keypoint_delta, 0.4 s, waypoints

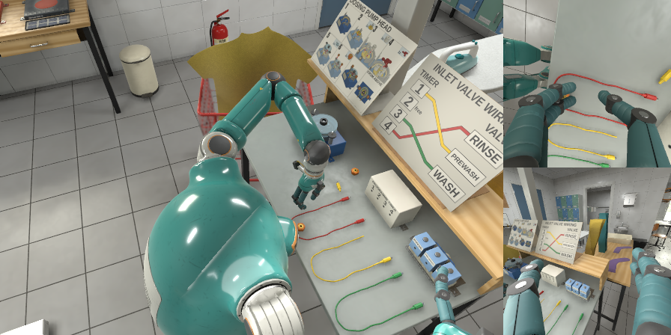R 404 623 221, 66 7 74, 75 -4 -66, 126, tips 0 -75 146, 12 74 147, -12 74 147. L 180 964 677, 0 100 0, 83 0 56, 32, tips 0 25 146, 12 -24 146, -12 -24 147. Base. Camera 1050, -1 76 65, 100 1 0

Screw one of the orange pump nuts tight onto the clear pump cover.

R500500500 L482532435492499503510499495t500500500m500501500
